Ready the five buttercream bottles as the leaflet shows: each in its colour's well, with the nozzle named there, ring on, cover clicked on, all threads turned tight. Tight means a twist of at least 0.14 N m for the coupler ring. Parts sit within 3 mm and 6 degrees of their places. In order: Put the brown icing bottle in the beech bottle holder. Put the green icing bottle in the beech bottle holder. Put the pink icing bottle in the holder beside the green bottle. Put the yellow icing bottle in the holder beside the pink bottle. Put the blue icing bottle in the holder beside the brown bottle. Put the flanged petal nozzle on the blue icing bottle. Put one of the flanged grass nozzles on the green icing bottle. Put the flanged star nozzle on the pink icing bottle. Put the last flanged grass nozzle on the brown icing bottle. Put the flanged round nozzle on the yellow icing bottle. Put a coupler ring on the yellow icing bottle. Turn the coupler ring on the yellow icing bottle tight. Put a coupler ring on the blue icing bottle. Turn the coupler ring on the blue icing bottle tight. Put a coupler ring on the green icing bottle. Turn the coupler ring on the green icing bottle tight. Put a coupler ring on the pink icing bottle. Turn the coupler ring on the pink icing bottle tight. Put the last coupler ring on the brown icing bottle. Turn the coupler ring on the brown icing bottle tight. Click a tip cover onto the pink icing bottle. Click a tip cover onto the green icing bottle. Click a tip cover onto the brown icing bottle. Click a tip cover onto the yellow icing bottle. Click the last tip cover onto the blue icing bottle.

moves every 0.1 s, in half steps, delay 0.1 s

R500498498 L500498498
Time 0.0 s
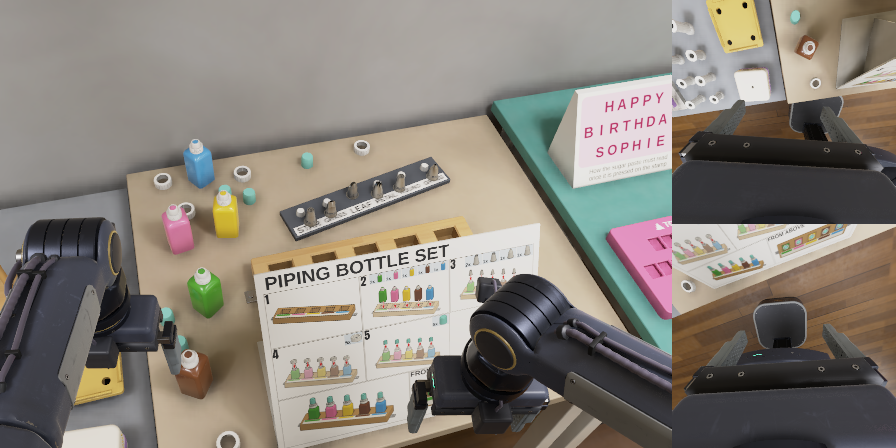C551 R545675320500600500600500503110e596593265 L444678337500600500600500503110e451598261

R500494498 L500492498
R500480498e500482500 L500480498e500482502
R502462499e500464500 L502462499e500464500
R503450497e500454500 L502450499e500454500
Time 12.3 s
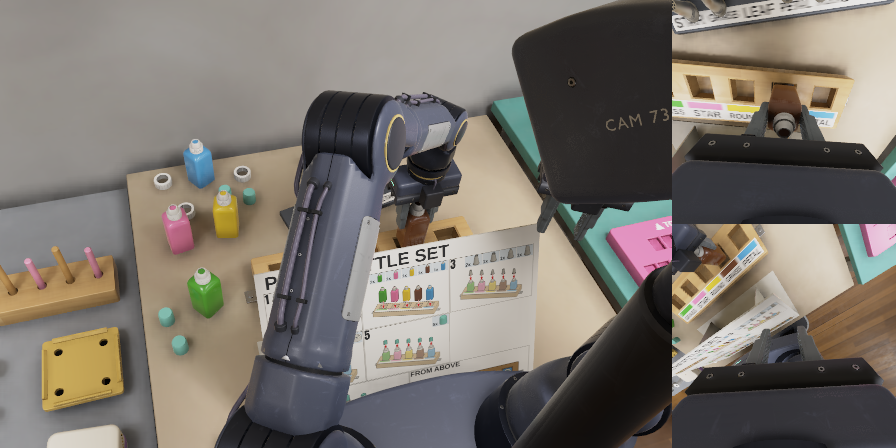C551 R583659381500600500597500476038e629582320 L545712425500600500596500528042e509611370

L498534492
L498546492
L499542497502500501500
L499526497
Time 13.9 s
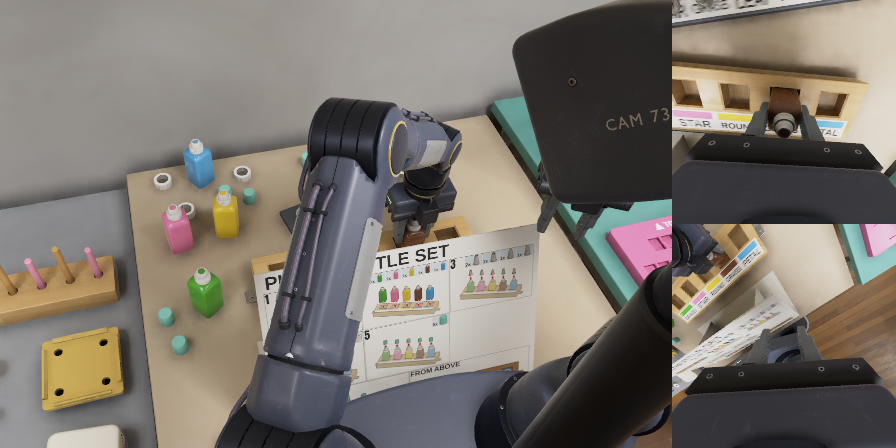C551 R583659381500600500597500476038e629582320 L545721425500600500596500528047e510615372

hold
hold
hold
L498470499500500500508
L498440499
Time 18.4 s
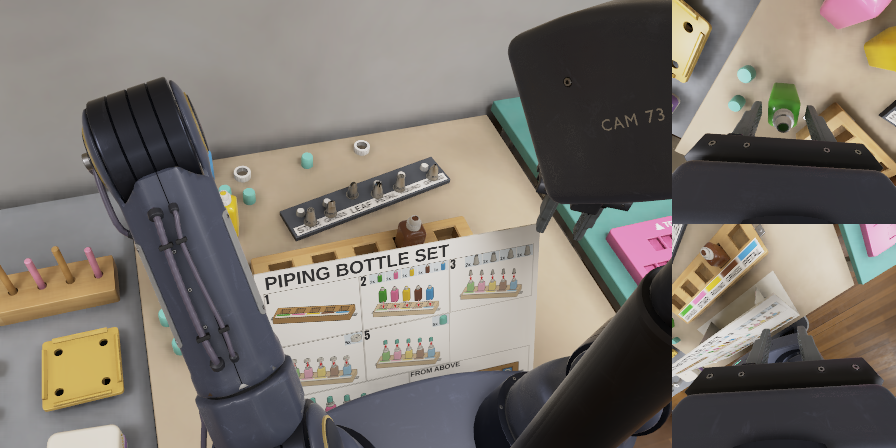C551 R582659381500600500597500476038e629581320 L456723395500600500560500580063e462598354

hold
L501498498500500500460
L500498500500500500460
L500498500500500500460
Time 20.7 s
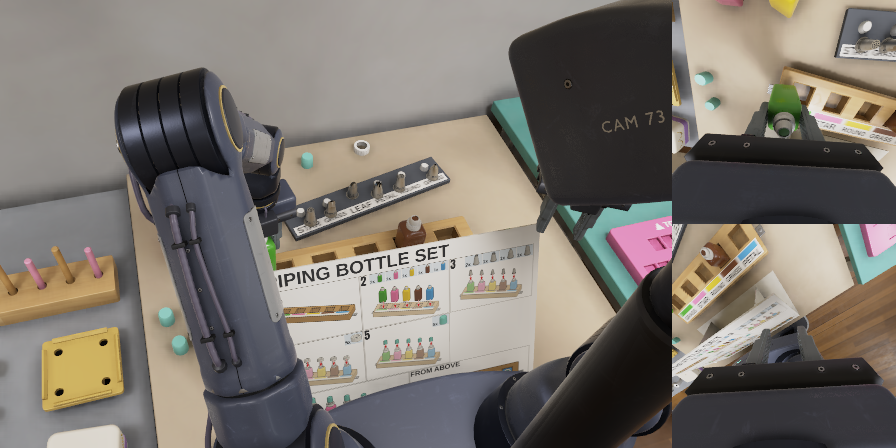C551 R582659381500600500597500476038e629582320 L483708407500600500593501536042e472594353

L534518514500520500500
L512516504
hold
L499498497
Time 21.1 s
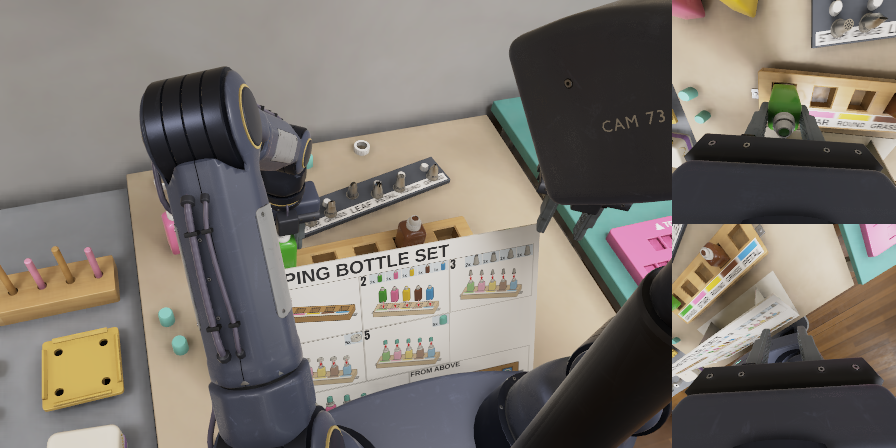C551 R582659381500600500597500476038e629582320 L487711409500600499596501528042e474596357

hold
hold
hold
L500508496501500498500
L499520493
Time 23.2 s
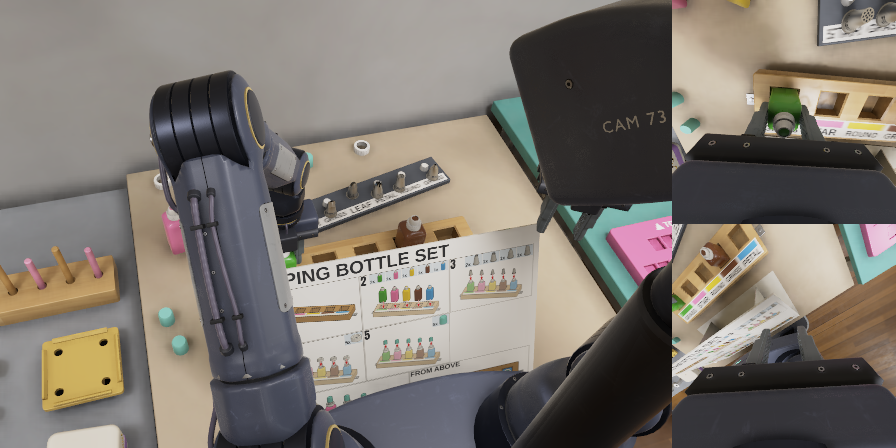C551 R582659381500600500597500476038e629582320 L487721408500600500596500528042e474601361

hold
hold
hold
hold
L498472499500500500507
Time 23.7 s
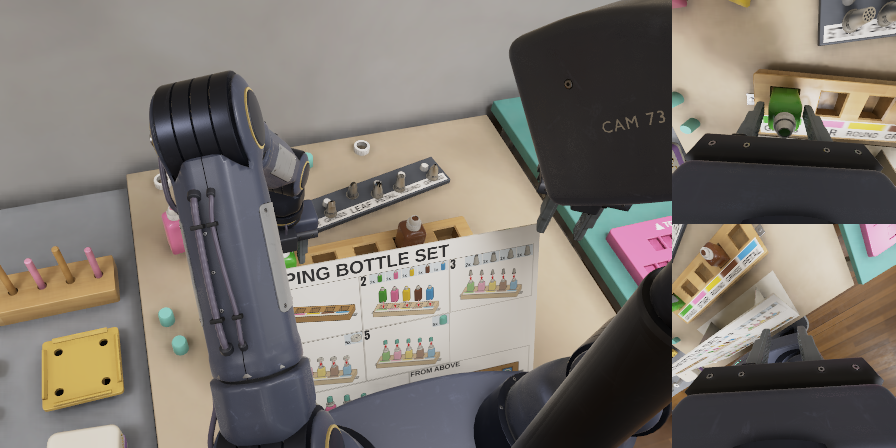C551 R582659381500600500597500476038e629582320 L487721408500600500596500528056e474601361

L498444499
L498420499
L490418501
L462436516502496501500
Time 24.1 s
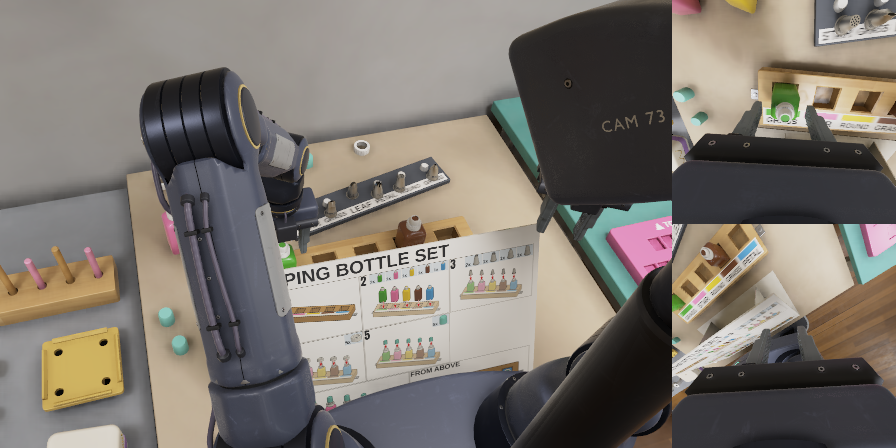C551 R582659380500600500597500476038e629582320 L486707408500600500596500528063e472594354

L429462530500492500500
L406480540500490500500
L401490540500490500500
L399492541500488500500
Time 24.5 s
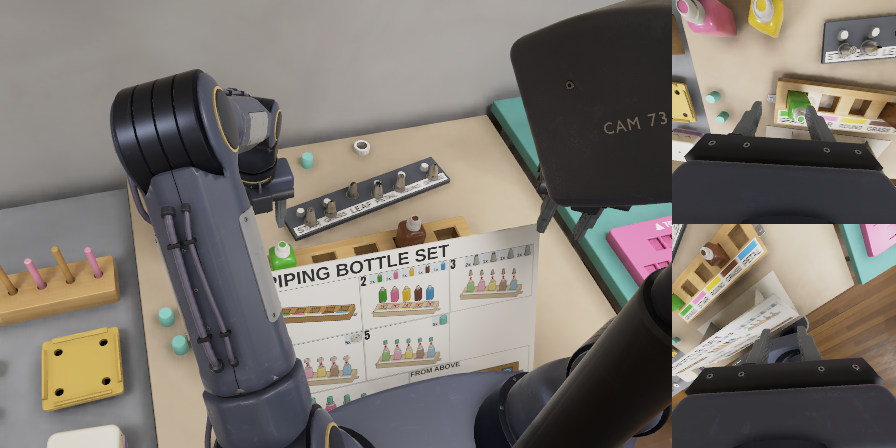C551 R582659381500600500597500476038e629582320 L472702414500600500594500533063e466596353

L400494542500488500500
L400496542502490501500
L407498538502492501500
L412502537502492501500
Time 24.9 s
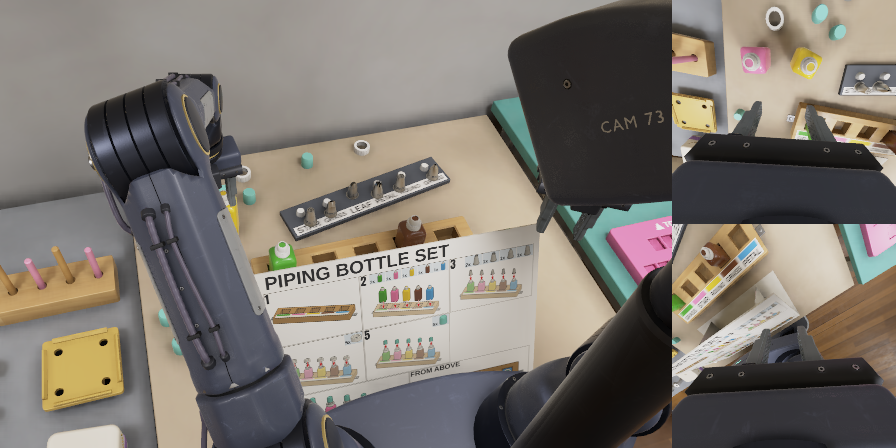C551 R582659381500600500597500476038e629582320 L452701423500600500592500540063e459603357

L426510533500492500500
L451522519500494500500
L478532506
L495524502
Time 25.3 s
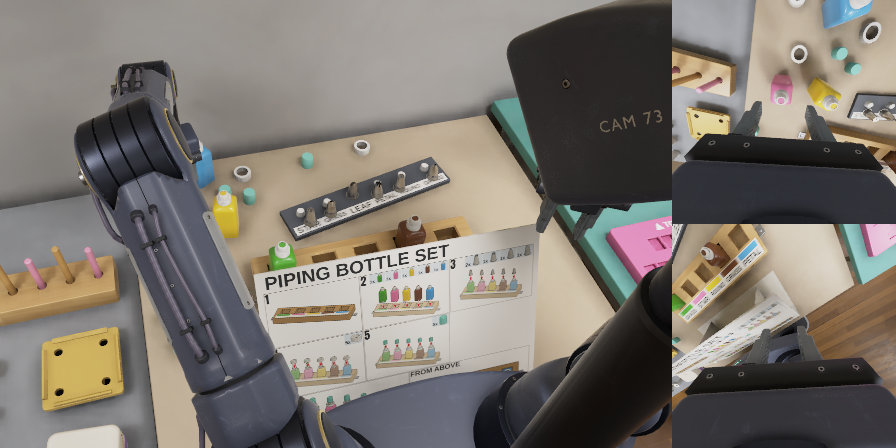C551 R582659381500600500597500476038e629582320 L438705429501600500590499544063e455611361

hold
hold
hold
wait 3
L501496498
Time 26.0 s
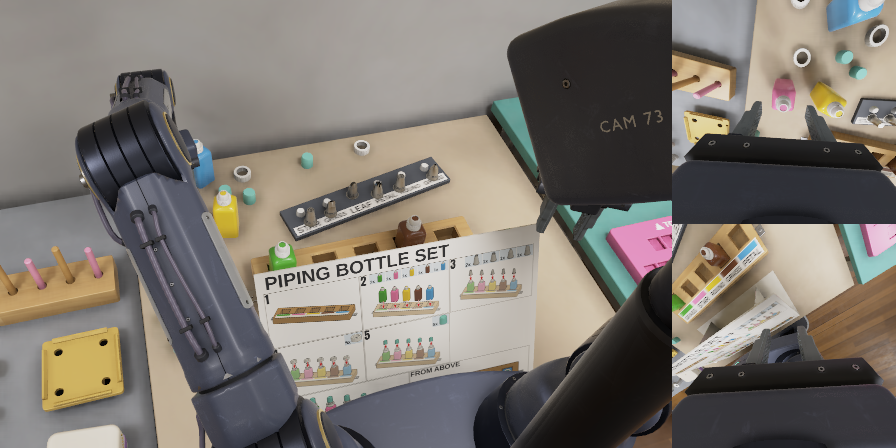C551 R582659381500600500597500476038e629582320 L438707429500600500590500544063e455612361

hold
hold
hold
L504520493
L503540490
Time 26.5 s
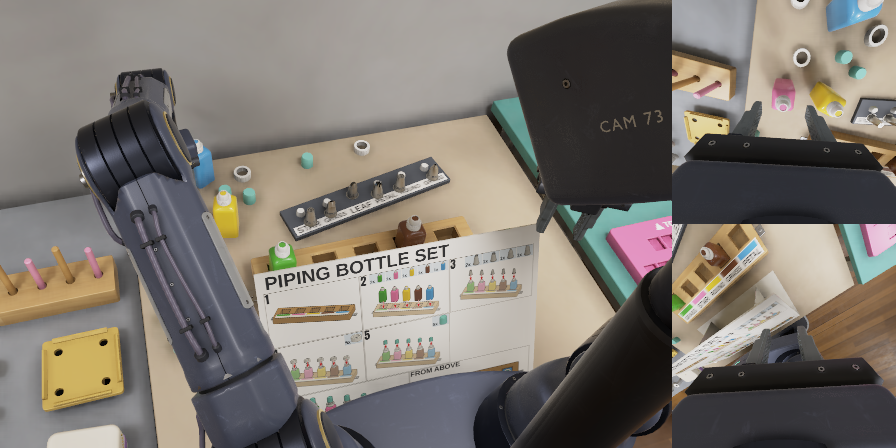C551 R582659380500600500597500476038e629582320 L438708429500600500590500544063e455612361

L503558490
L500560496
L501556498
L501542498
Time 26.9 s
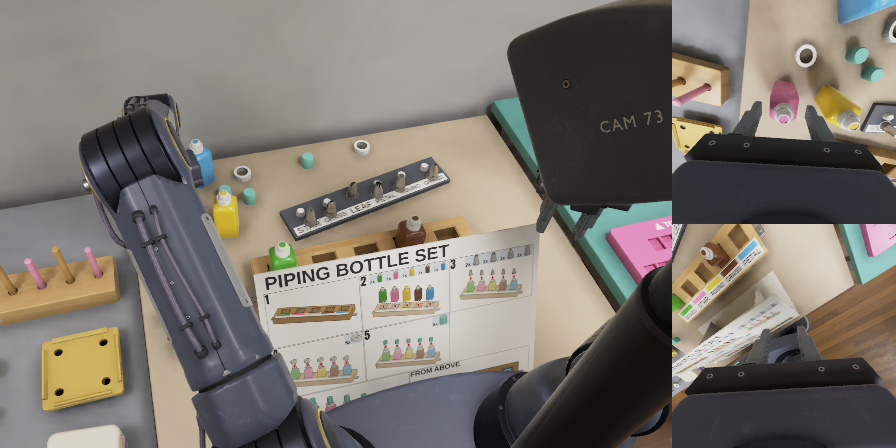C551 R582659381500600500597500476038e629582320 L439720428500600500590500544063e454617364

L501522498
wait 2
L501498498500500500460
L501500498500500500460
L501500498500500500460
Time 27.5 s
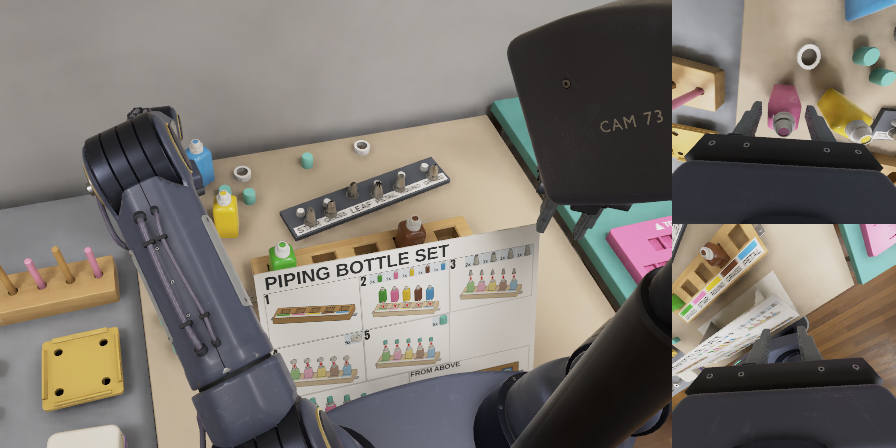C551 R582659380500600500597500476038e629582320 L439723428500600500590500544063e453619365

hold
hold
L501498498500500500460
L501498498500500500490
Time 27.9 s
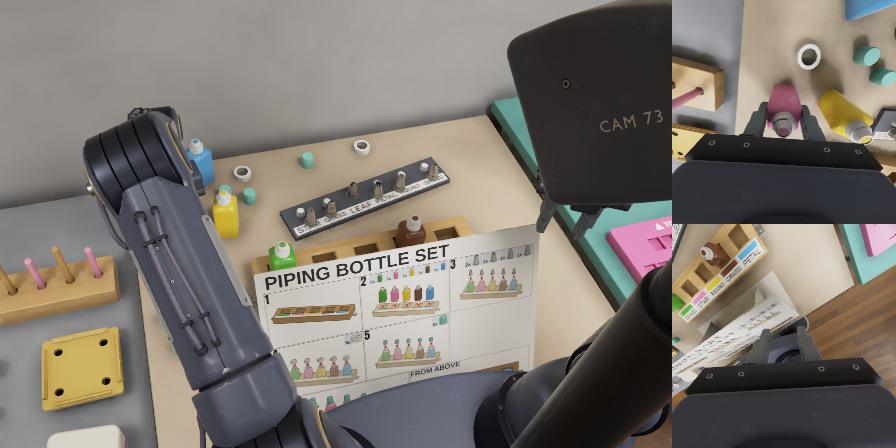C551 R582659381500600500597500476038e629582320 L439723428500600500590500544042e453619365

L501498498500500500490
L501498498500500500490
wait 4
L501468498
L505438498
L516412495502502501500
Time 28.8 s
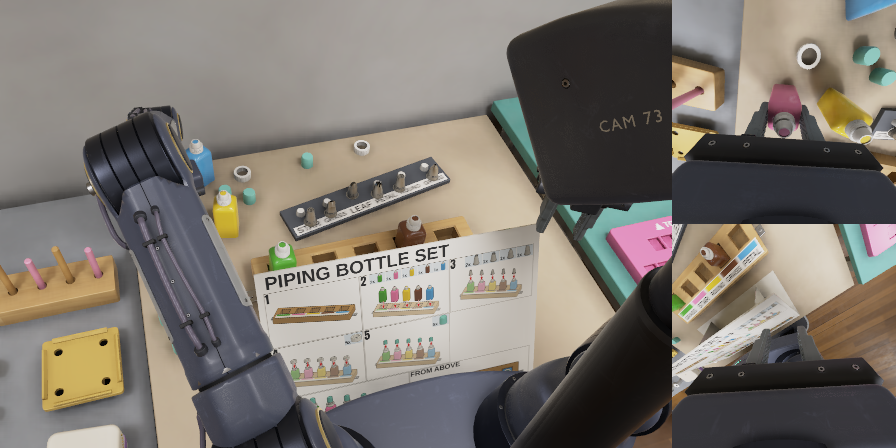C551 R582659381500600500597500476038e629582320 L439719428500600500590500545042e454616364

L532410492
L550410488500504500500
L568422484500506500500
L586436480500508500500e530450473
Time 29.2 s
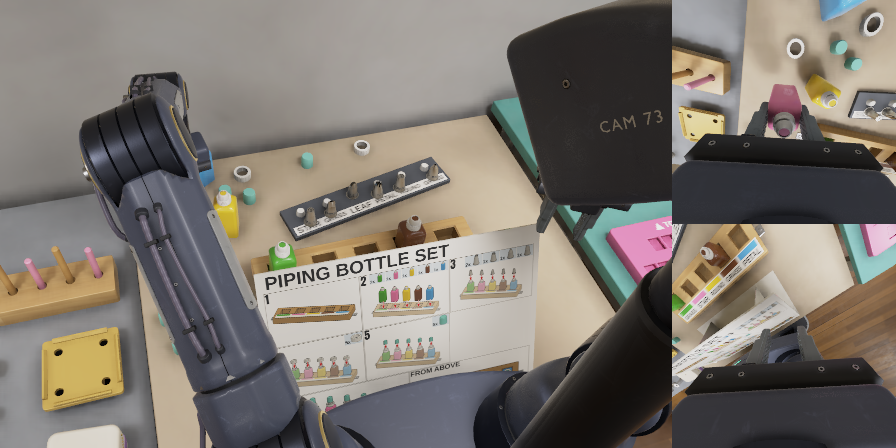C551 R582659380500600500597500476038e629582320 L448700426500600501591500542042e459604357

L599450476500508500500e533456477
L607464474498508499500e537462481
L614470475500508500500e543466484
L611476476500508500500
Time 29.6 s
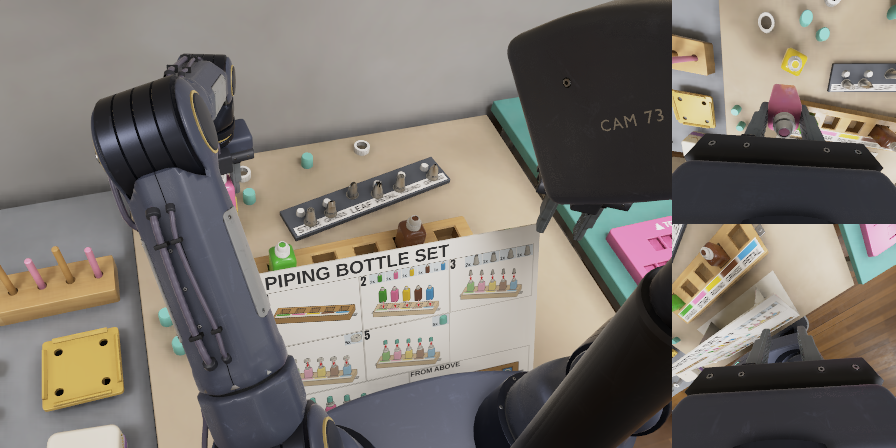C551 R582659381500600500597500476038e629581320 L467693422500600500593500537042e467595353

L612478474500508500500
L611484476500508500500
L604496476500508500500
L589518478498506499500
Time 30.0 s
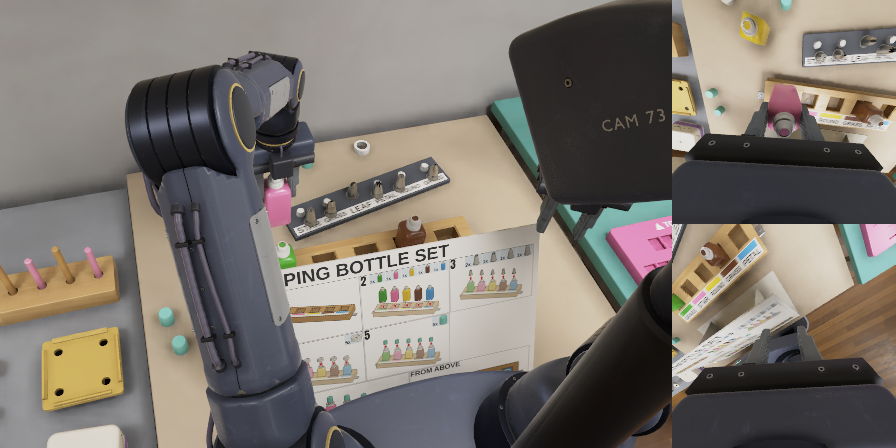C551 R582659380500600500597500476038e629582320 L492689417499600501595501531042e476591351

L577536480498506499500
L553552486
L537558490501504498500
L519560494
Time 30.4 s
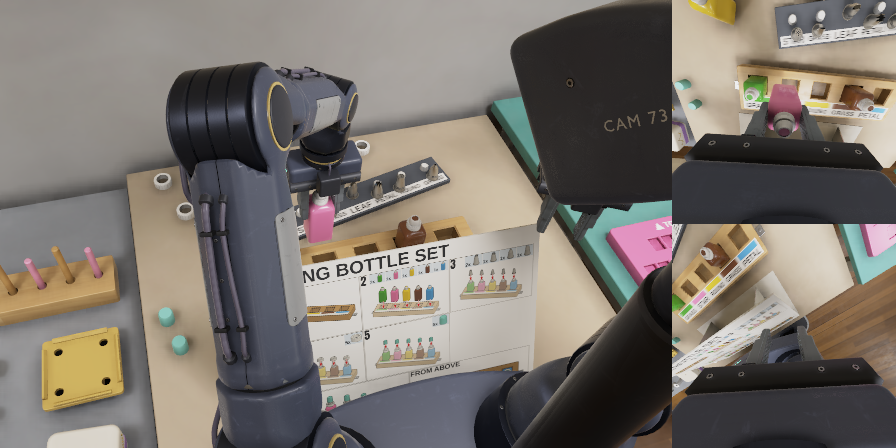C551 R582659381500600500597500476038e629582320 L504698414499600500596501529042e482593356

L512558495
L505550496
L502538496
L499522497
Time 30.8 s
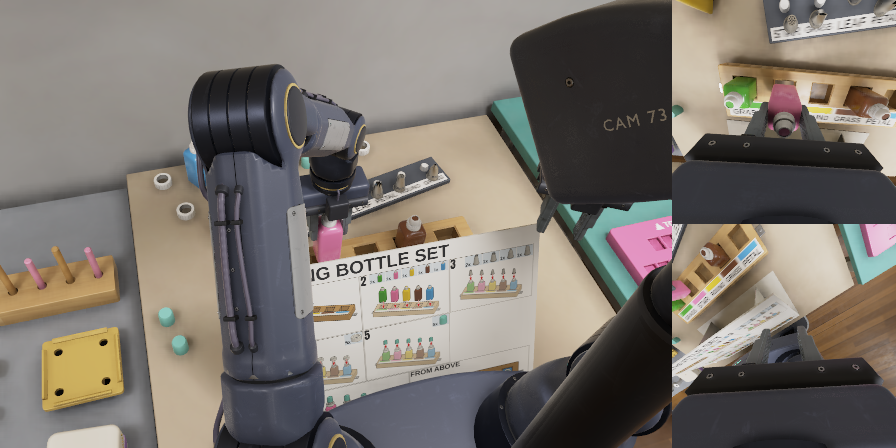C551 R582659381500600500597500476038e629582320 L507709414500600500596500528042e484598361

L498508499
hold
hold
hold
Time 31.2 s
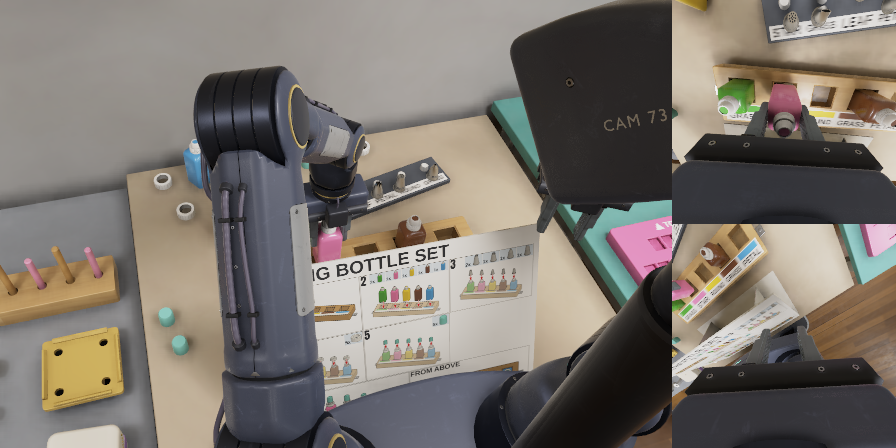C551 R582659381500600500597500476038e629582320 L507711414500600500596500528042e484598362

L499516497
L500536496
L498548495
L499542497
L498526499
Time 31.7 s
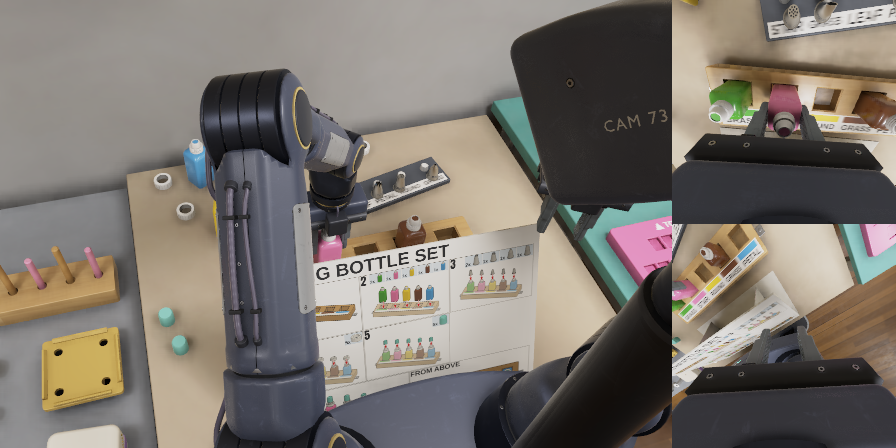C551 R582659381500600500597500476038e629582320 L507720414500600500596500528042e485603366

hold
hold
hold
L499498497502500501514
hold
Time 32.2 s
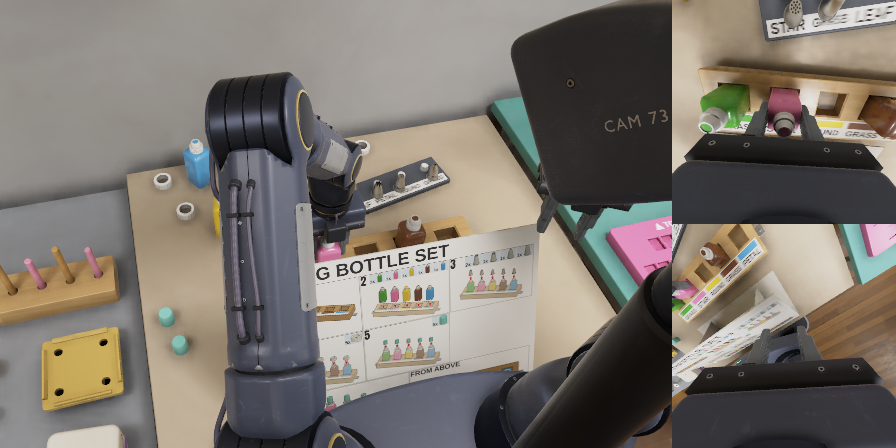C551 R582659381500600500597500476038e629582320 L507721414500600500596500528042e486603366

hold
hold
hold
hold
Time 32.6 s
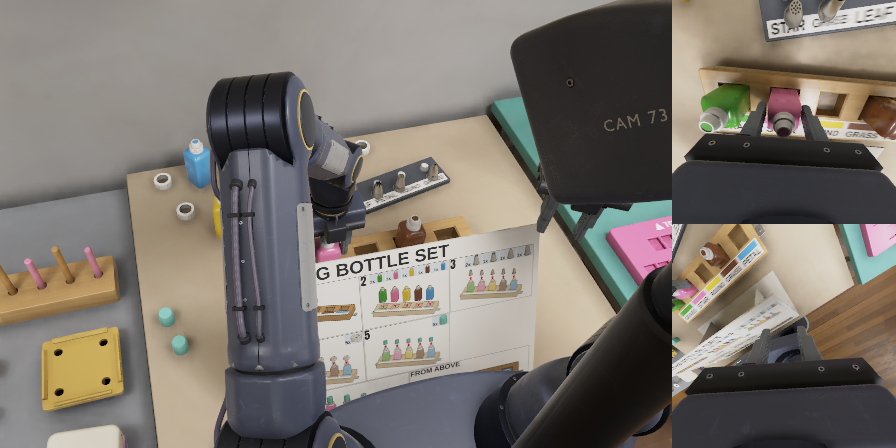C551 R582659381500600500597500476038e629582320 L507721414500600501596500528056e486603366

hold
hold
L500472500500500500507
L498444499
L497422501
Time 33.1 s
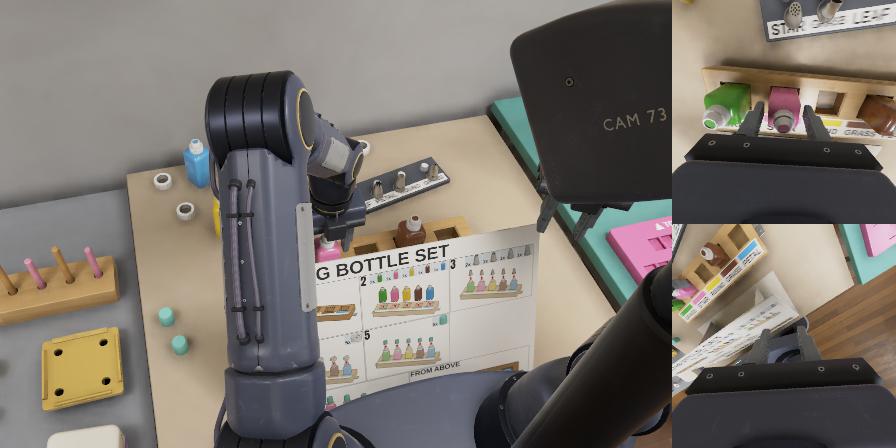C551 R582659381500600500597500476038e629582320 L507716414500600501596500528056e485600363

L487422502
L460438519497506501500
L429462534497510501500
L410482545500512500500
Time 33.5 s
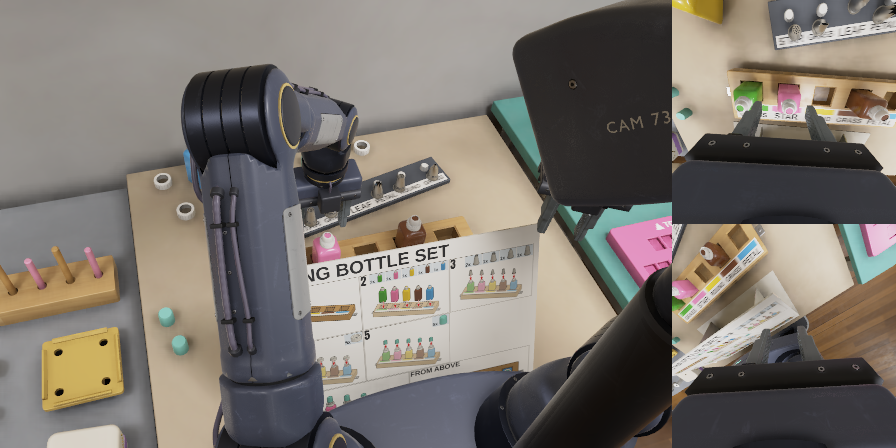C551 R583659380500600500597500476038e629582320 L499703418499600500597501524063e480597359

L406488547500514500500
L404492548500514500500
L403494550500514500500
L406496547500512500500
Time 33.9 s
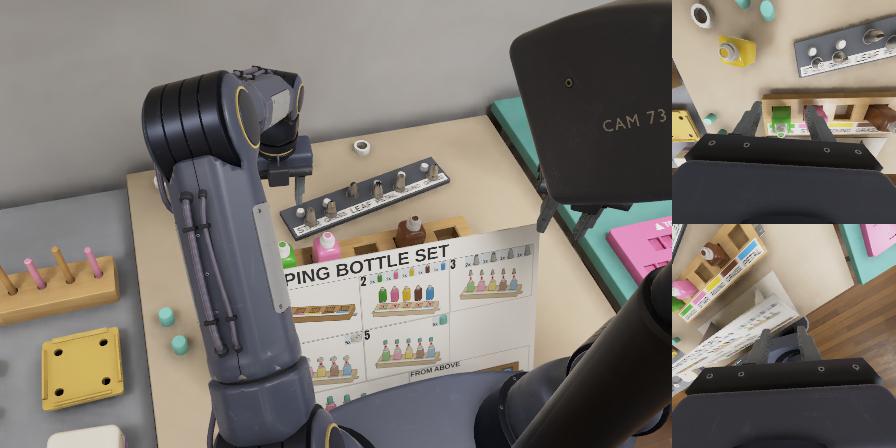C551 R582659381500600500597500476038e629582320 L479701428500600500599500515063e470602362

L412498546500512500500
L419502540500512500500
L426510535502510501500
L452524522502506501500
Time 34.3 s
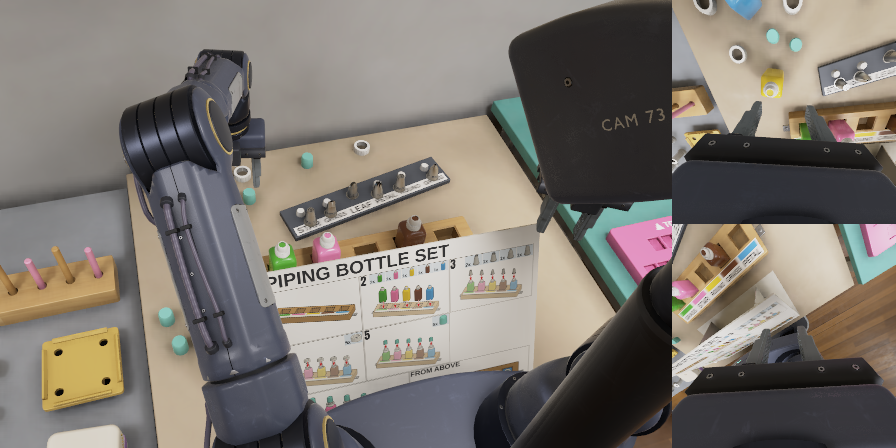C551 R582659381500600500597500476038e629582320 L462702437500600499600500507063e464611366

L478532511
L495524502500502500500
hold
L501498498
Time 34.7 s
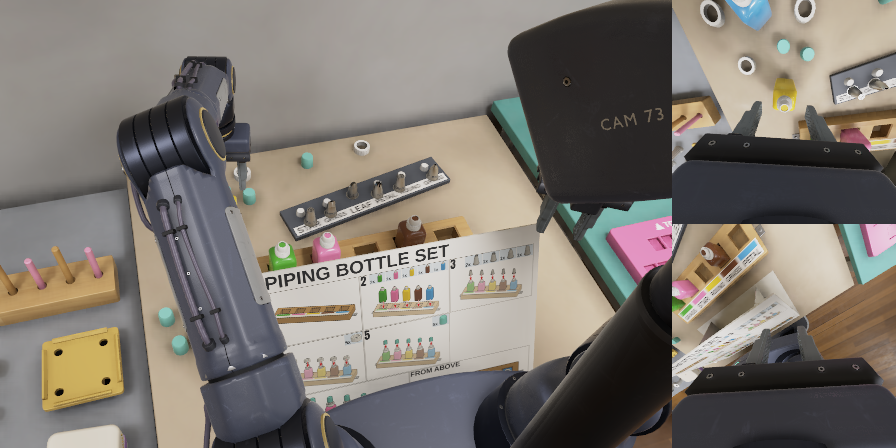C551 R582659381500600500597500476038e629582320 L459707438500600499600500505063e462615368

hold
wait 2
L501518494502500501500
L503538490502502501500
L503556490
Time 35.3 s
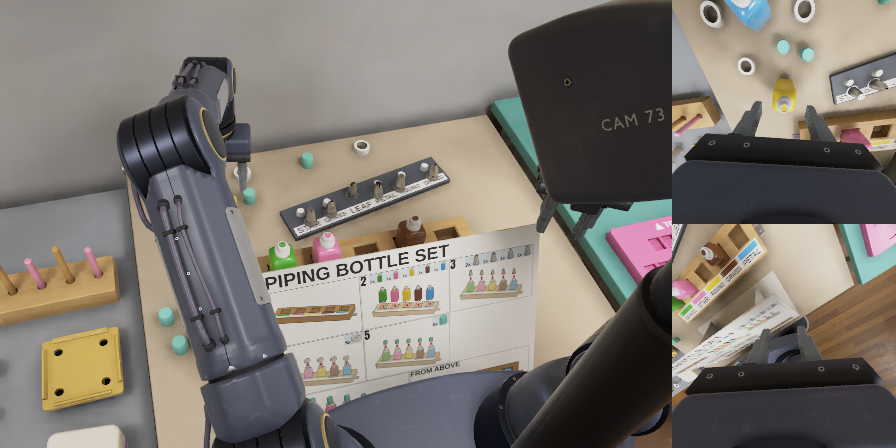C551 R582659381500600500597500476038e629582320 L459709438500600500600500505063e462616368

L500560496
L499556497
L498542499
L501520498
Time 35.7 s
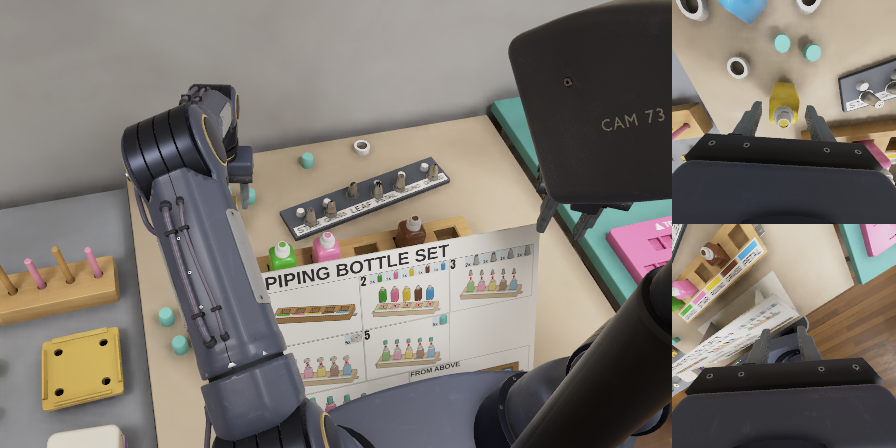C551 R582659381500600500597500476038e629582320 L459721437500600500600500504063e462621371

hold
L501498498
L501498498500500500460
L501498498500500500460
L501498498500500500460
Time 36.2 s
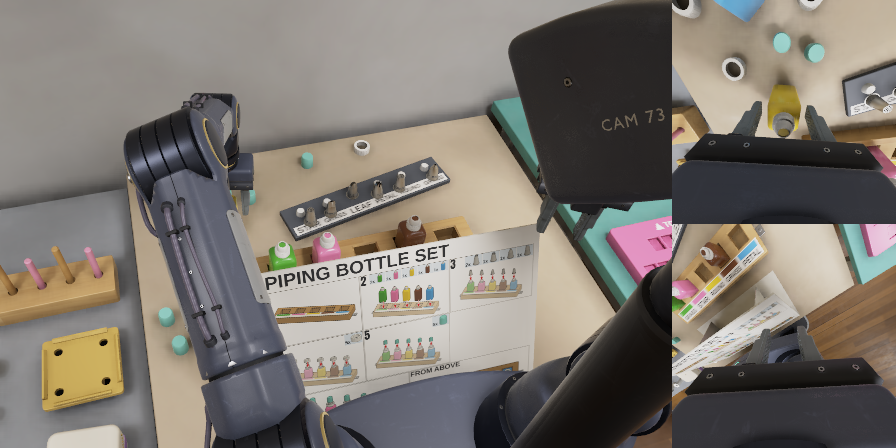C551 R582659381500600500597500476038e629582320 L460723437500600500600500504063e462622371

hold
L499498497500500500460
L499498497500500500460
L499498497500500500490
L499498497500500500490
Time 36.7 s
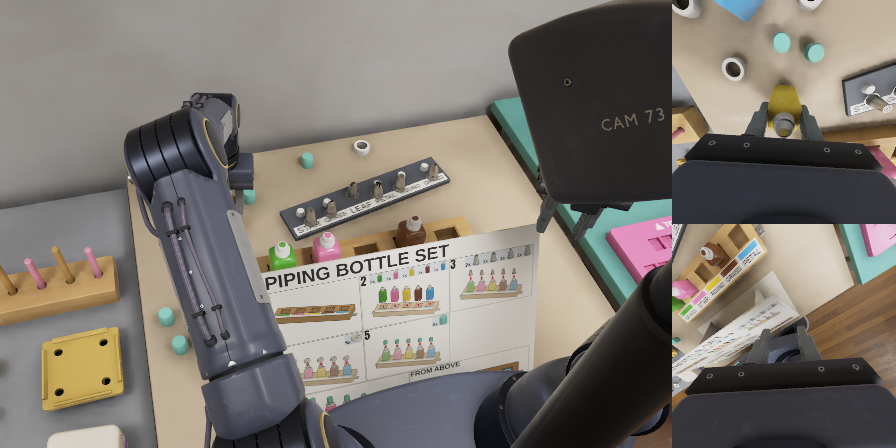C551 R582659381500600500597500476038e629582320 L460723437500600500600500504042e462622371

L501498498500500500490
Le494504499
hold
hold
hold
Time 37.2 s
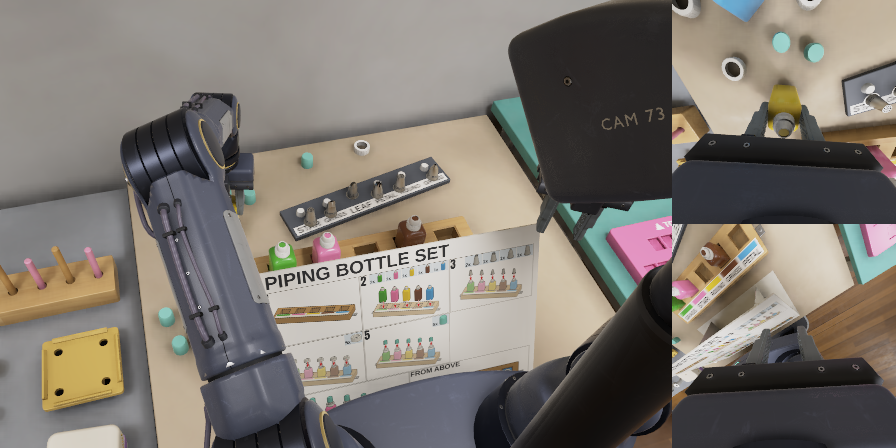C551 R582659381500600500597500476038e629582320 L460723437500600500600500504042e461622371

L501472498
L506444497
L524422493502498501500
L544420485500496500500
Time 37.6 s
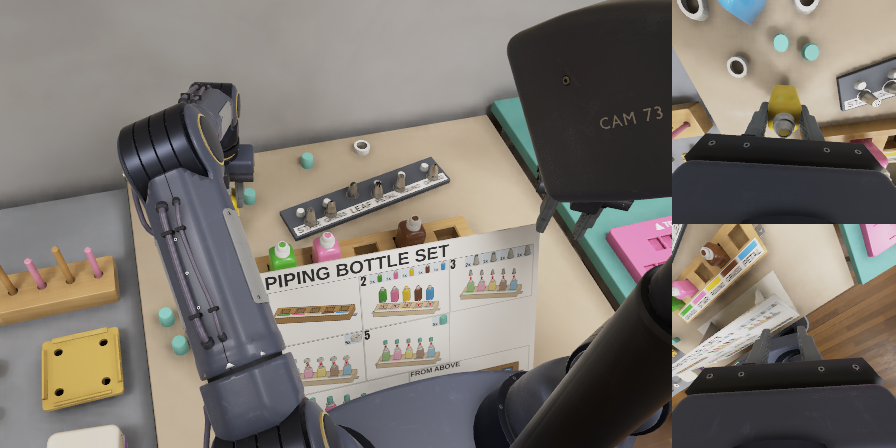C551 R582659381500600500597500476038e629582320 L461714437500600500600500505042e462616368

L565426481500492500500
L579438476500492500500
L589448473500490500500
L598454471500490500500
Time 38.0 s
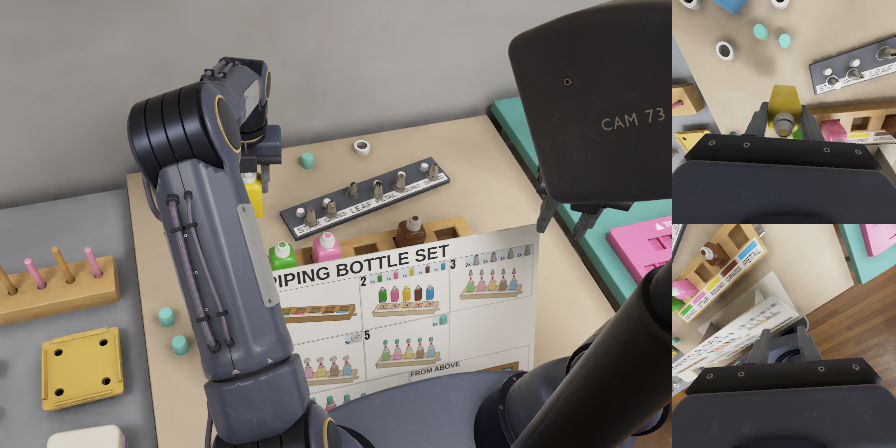C551 R582659381500600500597500476038e629582320 L477701433499600500599501510042e469605364

L598462471500490500500
L602464471500490500500
L600466470501488498500
L600468470499488497500
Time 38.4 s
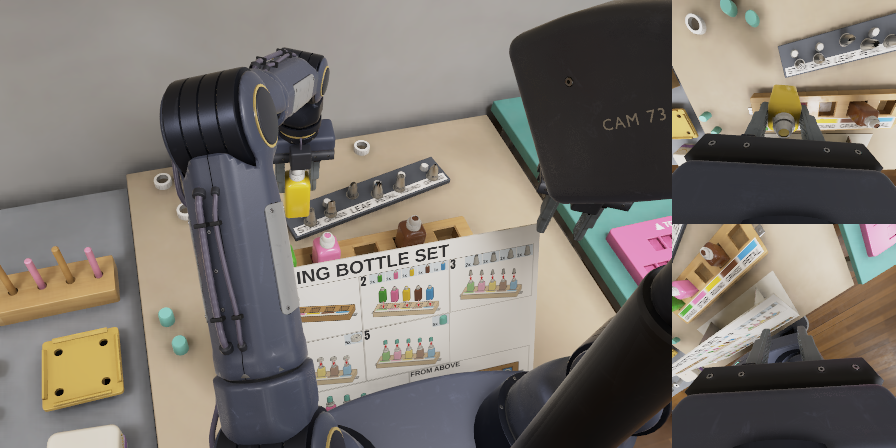C551 R582659381500600500597500476038e629582320 L498693427499600501598501518042e479598360

L598478471498490499500
L595490472500492500500
L580514475500492500500
L566530479500492500500
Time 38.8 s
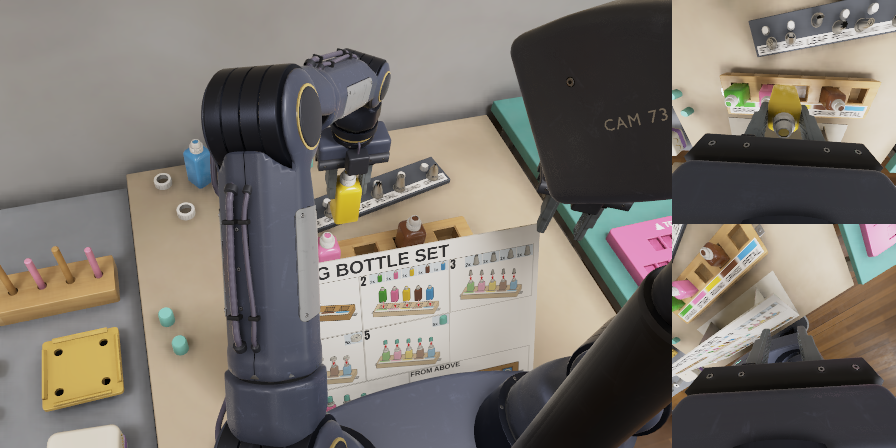C551 R583659380500600500597500476038e629581320 L519693421499600500597501526042e489595359

L547548484500494500500
L533554489
L517556493501498498500
L509552496
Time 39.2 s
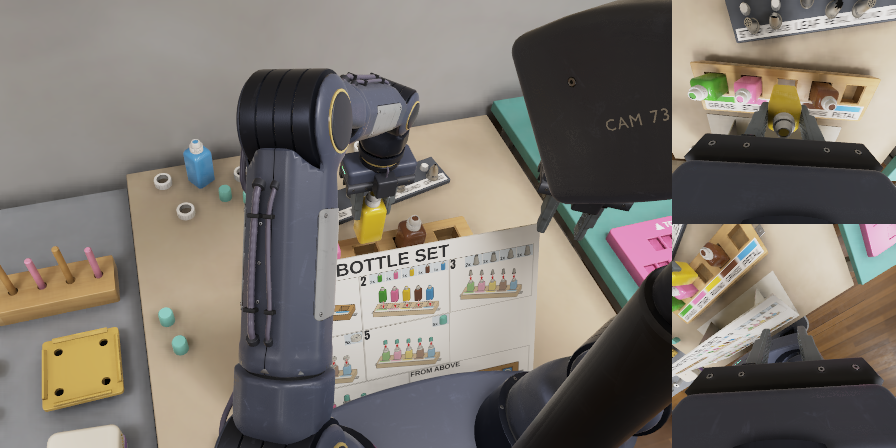C551 R583659381500600500597500476038e629581320 L525703420499600500596500528042e495599363

L502548496
L500538496
L499520497
hold
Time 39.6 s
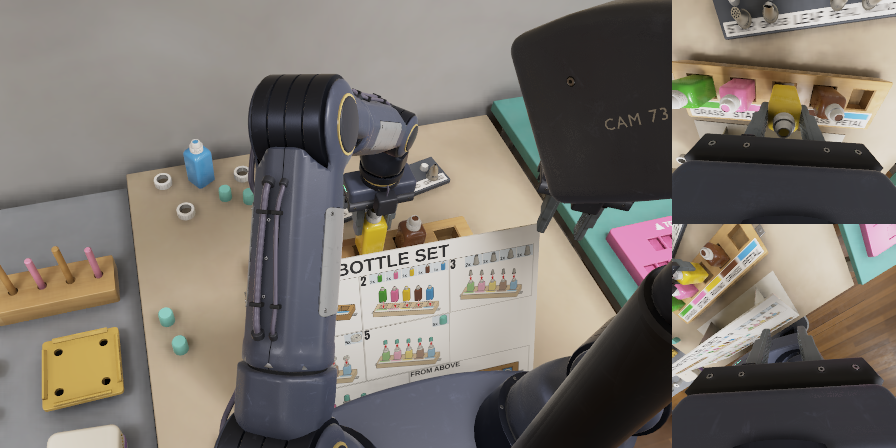C551 R582659381500600500597500476038e629582320 L526711420500600500596500528042e496603366

hold
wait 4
L496498498
hold
hold
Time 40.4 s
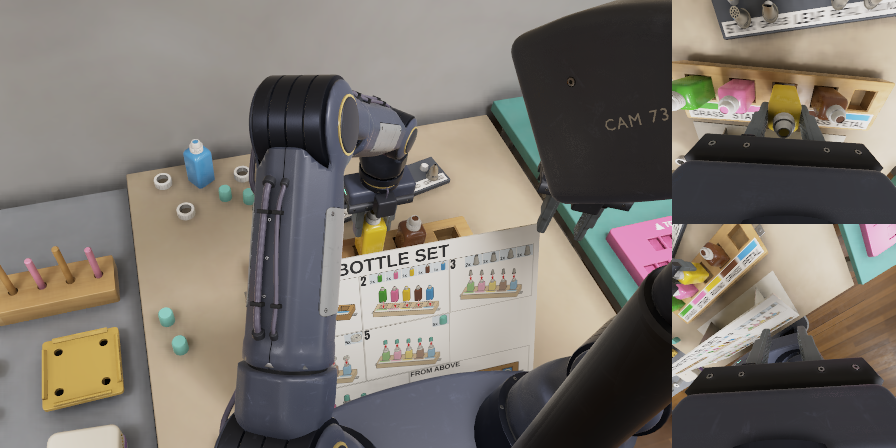C551 R583659381500600500597500476038e629582320 L525711420500600500596500528042e496603366

hold
L499518497
L500536496
L498548495
